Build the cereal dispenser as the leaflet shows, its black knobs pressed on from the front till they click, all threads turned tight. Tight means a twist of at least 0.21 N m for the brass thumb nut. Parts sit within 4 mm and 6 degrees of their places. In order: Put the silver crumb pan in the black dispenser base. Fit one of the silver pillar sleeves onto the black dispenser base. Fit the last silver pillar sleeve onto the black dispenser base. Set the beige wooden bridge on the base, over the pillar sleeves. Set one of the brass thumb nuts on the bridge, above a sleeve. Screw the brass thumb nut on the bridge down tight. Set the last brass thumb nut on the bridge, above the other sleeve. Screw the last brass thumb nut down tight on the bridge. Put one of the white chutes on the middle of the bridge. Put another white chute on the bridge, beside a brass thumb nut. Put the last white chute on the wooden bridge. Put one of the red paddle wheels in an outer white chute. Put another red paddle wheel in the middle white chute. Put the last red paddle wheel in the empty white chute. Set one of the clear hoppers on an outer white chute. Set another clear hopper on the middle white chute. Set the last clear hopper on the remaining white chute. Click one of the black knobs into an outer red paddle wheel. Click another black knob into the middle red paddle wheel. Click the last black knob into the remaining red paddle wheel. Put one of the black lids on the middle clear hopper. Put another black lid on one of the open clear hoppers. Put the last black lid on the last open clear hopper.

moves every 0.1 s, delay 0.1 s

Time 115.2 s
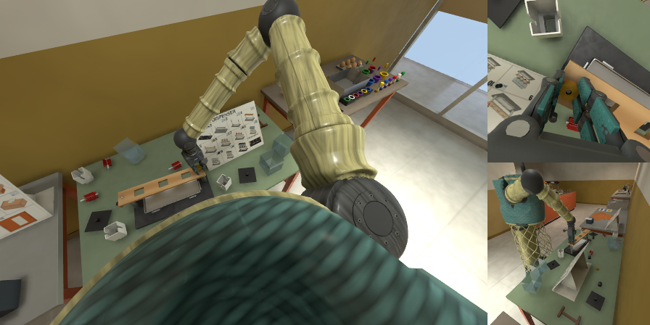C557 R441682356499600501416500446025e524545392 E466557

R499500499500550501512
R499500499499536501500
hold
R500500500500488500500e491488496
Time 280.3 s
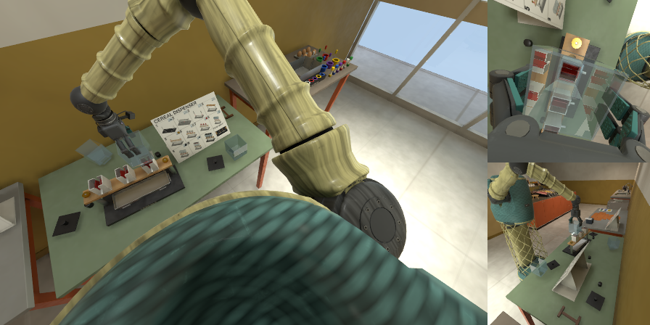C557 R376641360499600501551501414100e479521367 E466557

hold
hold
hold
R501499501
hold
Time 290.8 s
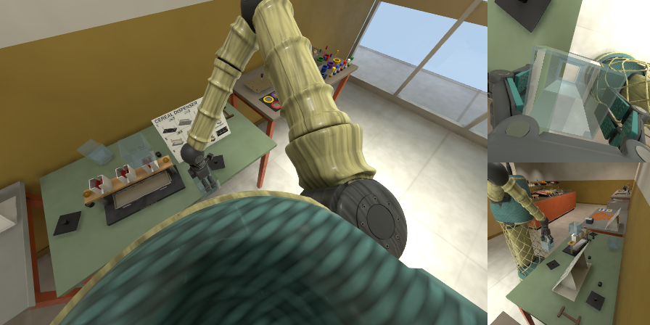C557 R450684340499600501561501421100e512534386 E466557

B512500532
R497500500 B516501541
B519501550
B522501557
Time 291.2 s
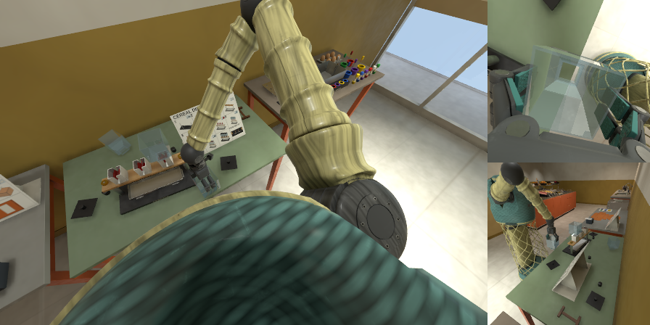C557 R450684340499600501561501421100e515534385 E466557

B525501564
B526501569
B527502573
R499499499 B528502576
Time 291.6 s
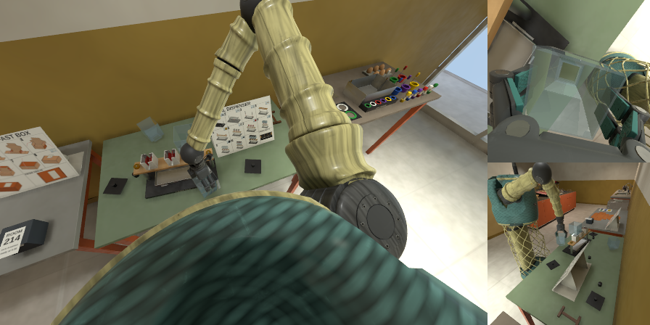C557 R450685340499600501561501421100e517534384 E466557

B528502574
B526502571
B525502568
B523501563
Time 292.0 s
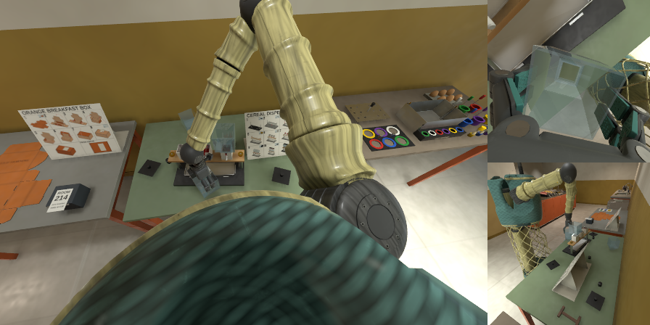C557 R450685340499600501561501421100e517534384 E466557

B520501554
R501499499 B517501547
B513501538
B509501527
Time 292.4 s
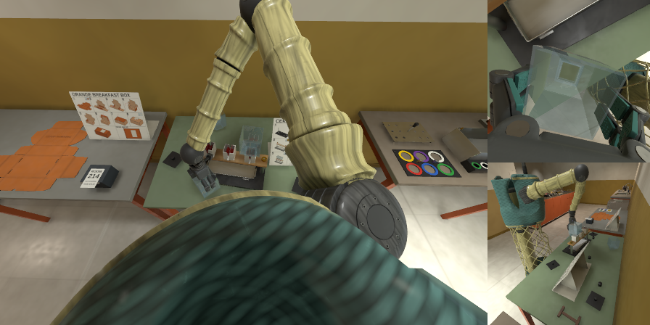C557 R450685340500600501561501421100e514534385 E466557

B505501516
R502499500
hold
hold
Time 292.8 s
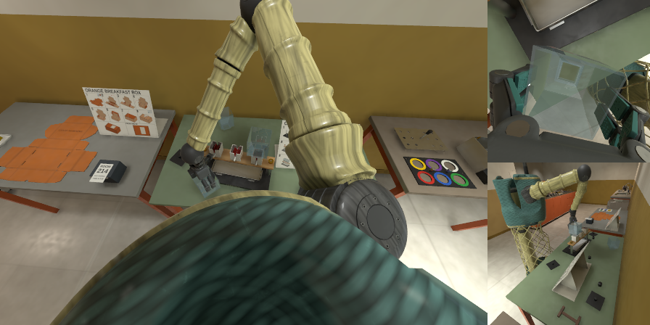C557 R450685340499600501561501421100e512534386 E466557

hold
hold
hold
hold
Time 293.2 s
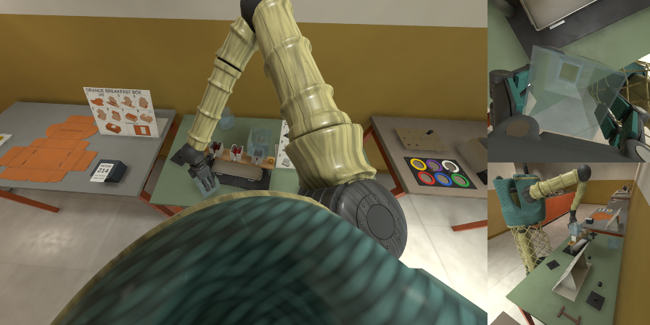C557 R450685340499600501561501421100e512534386 E466557

R501487500500501500500
R501473501500504500500
R502461503500507500500e522471494
R505456504500510500500e530470494
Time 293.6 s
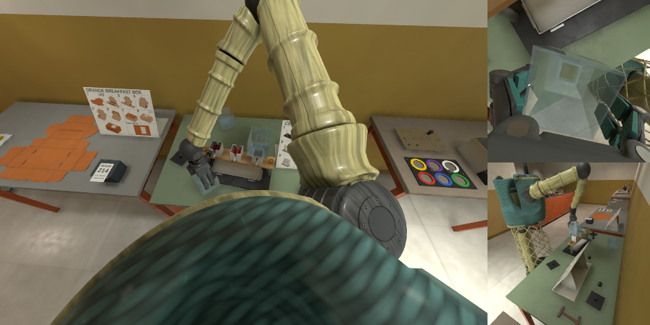C557 R451677340499600501557501418100e514529385 E466557

R509453508500513500500e536468492
R513455512500515499500e539469491
R515457515500516499500e544473491
R518460518500516500500
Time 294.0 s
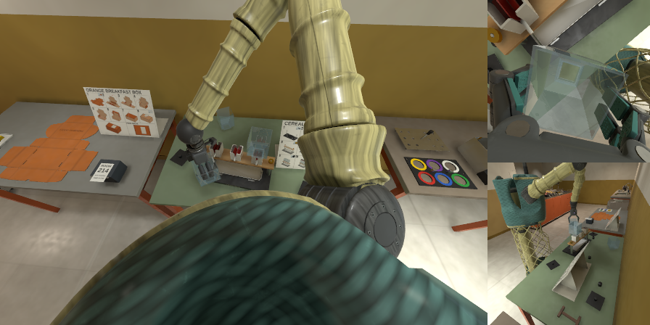C557 R455657345500600501540501408100e530516382 E466557

R522466522500516500500
R525471525500516500500e550488491
R527476528500517499500e551494492
R529479531500517499500e551496490
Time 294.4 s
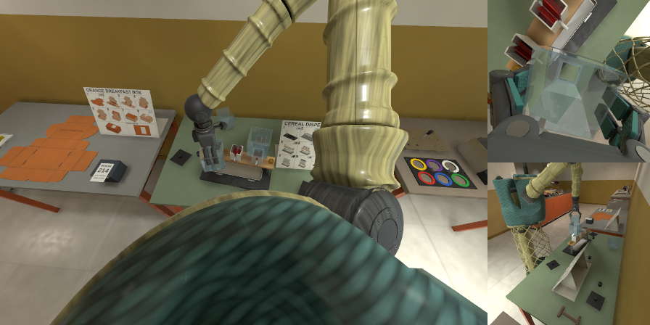C557 R465642355499600501516501401100e552508378 E466557

R531483532500516499500e550500490
R532485533501516500500e549502489
R532491533501514500500e544505490
R531497531500512499500e537508492
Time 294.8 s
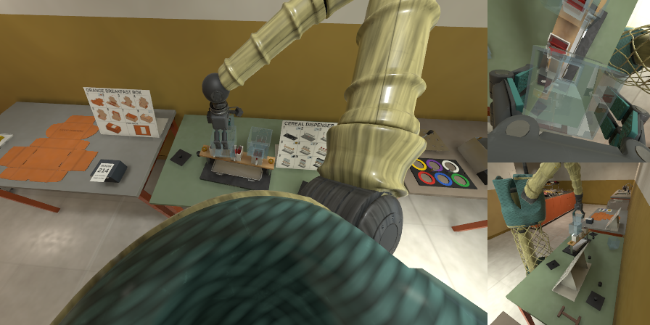C557 R479635369499600501491501400100e575508374 E466557

R524506525500509499500e524509496
R516512518501506499500e511509500
R508515509501503499500
R503513504
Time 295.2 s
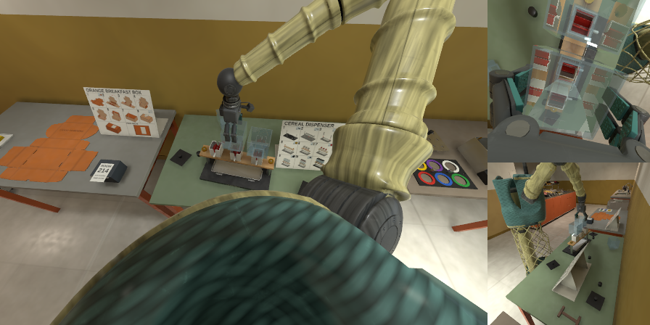C557 R488638379500600501480501402100e587512372 E466557

R501507501
hold
hold
hold
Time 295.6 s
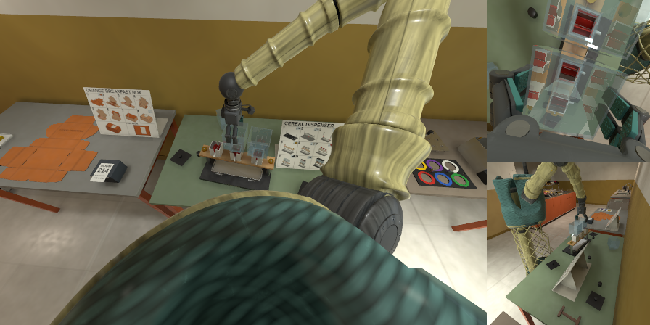C557 R489641379500600501479501402100e586513373 E466557

hold
R500500499
R500502499
R500504499
R500504499
R500503499
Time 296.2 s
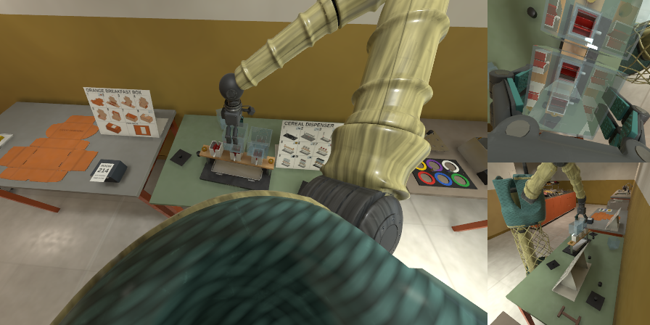C557 R489642379500600501479501402100e586513373 E466557

R499503499
R499503499
R499502500
R500502500
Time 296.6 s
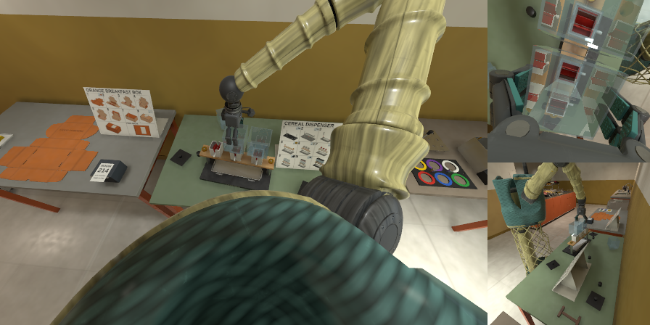C557 R489644379500600501479501402100e584514374 E466557

R500503499
hold
hold
R499500500500501500512
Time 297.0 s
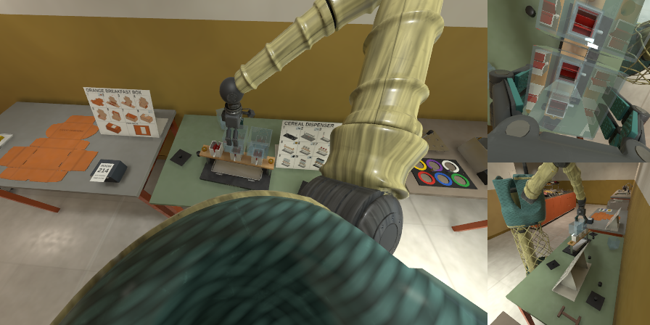C557 R489646379500600501479501402100e584514374 E466557

hold
R500500500500500500500
R500500499
hold
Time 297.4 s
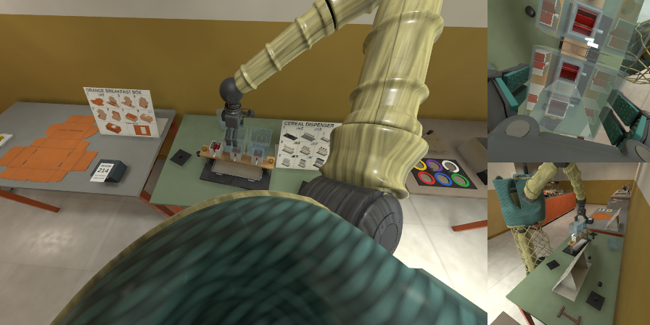C557 R489646379500600501479501402112e584514374 E466557

hold
hold
R500486500e508497495
R499472502e514493490
R497462511500498500500e514489488
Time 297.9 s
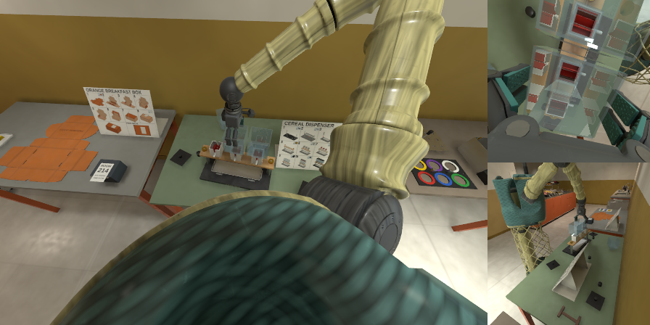C557 R489643379500600501479501402112e585513373 E466557

R493461523500496500500e509492491
R487476540500494500500e497500501
R484496554500492499500e484508512
R483511560500490499500e476514518
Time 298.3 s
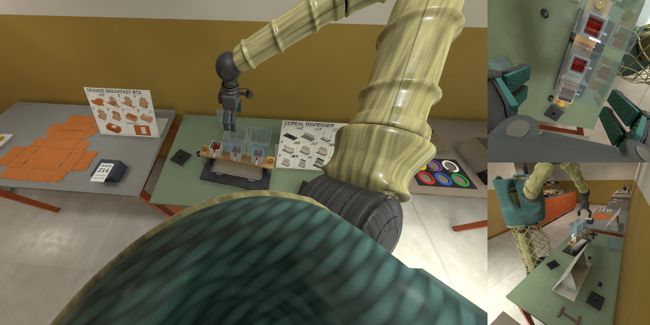C557 R486629390500600501484501401112e589511371 E466557

R484519560500490500500e473518520
R484523557500489500500e472522521
R484526556501489501500
R484529556501489501500
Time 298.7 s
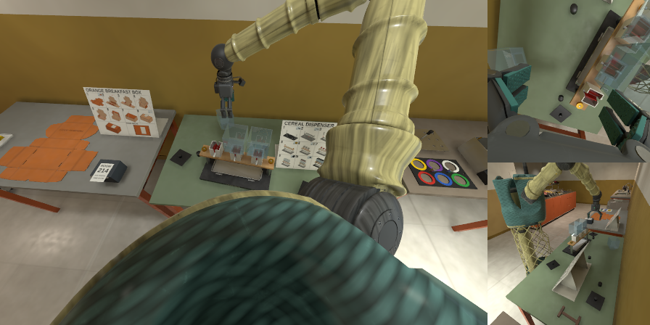C557 R479635415501600500500500400112e577519379 E466557

R484530555501488500500e469528519
R485532554502488500500e469531518
R485533553502489501500e467533517
R485534553502490501500e466536516
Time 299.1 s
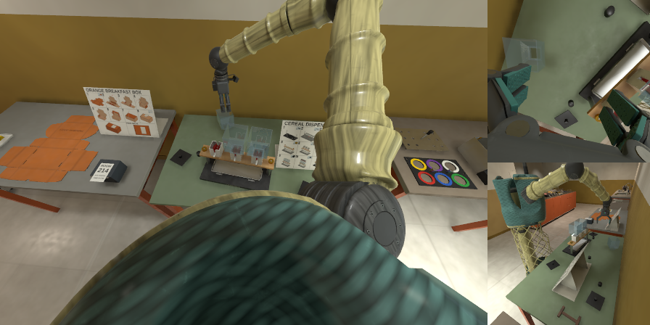C557 R473648439501600500517500402112e563531387 E466557

R485536551501490501500e465541515
R486539548501491500500e464543512
R488541544502492500500
R491539532502494501500
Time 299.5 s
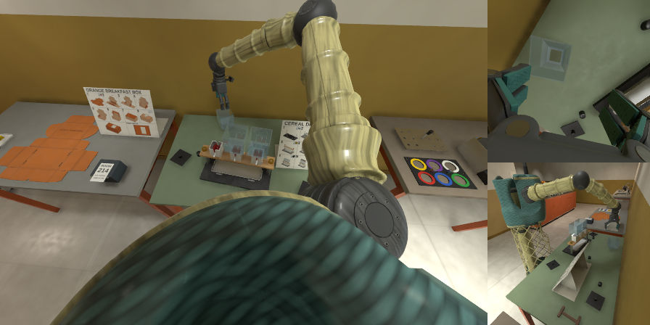C557 R467664462501600499531499405112e547548394 E466557

R494534519502497501500
R497520508
R499507502
hold
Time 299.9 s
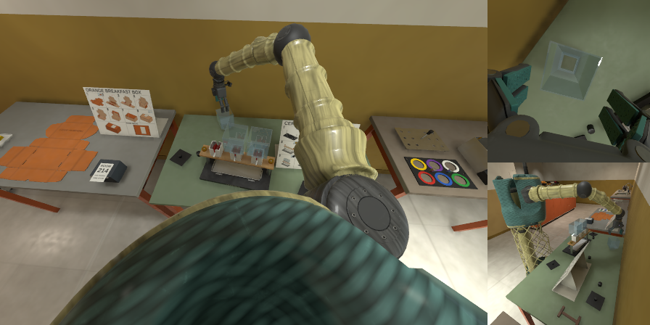C557 R465677472500600500537500407112e537561395 E466557

hold
hold
R503516501
R506532502
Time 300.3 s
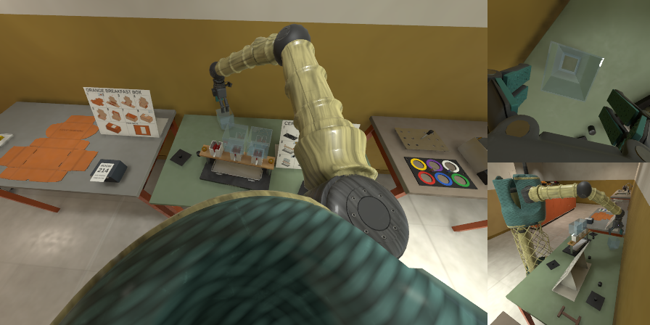C557 R465678472500600501537501407112e537561396 E466557

R505539502e495527501
R502534502
R501526500
R500518499
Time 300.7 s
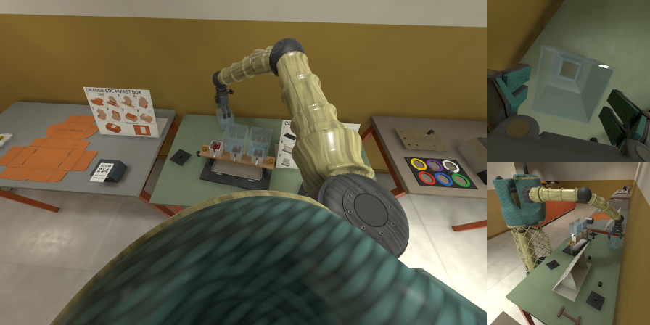C557 R467692473500600501537501407112e535571396 E466557

R500509499
hold
hold
hold
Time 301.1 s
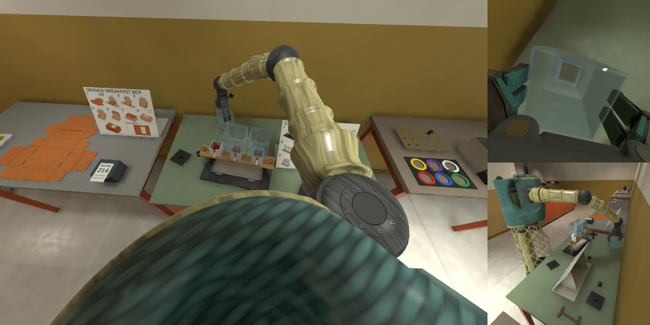C557 R467698473500600501537501407112e533575396 E466557

R500499500500500500484
hold
hold
hold
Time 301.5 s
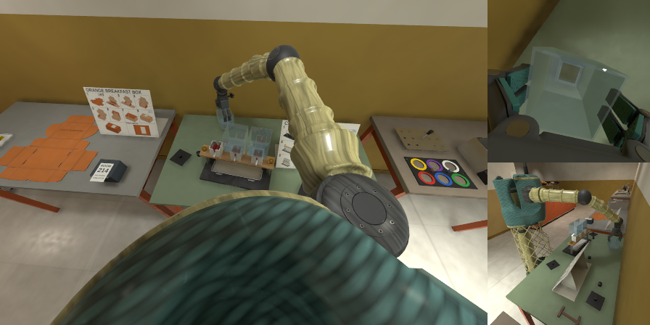C557 R467698473500600501537501407101e533575396 E466557

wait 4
R500499499
hold
hold
R500486499
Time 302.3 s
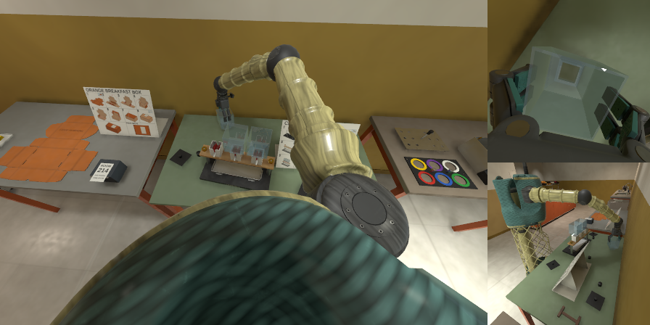C557 R467698473500600501537501407100e533575396 E466557

R499472497
R499459491500502500500e515470500
R499454482500505500500e519463499
R498455475500507500500e521461497
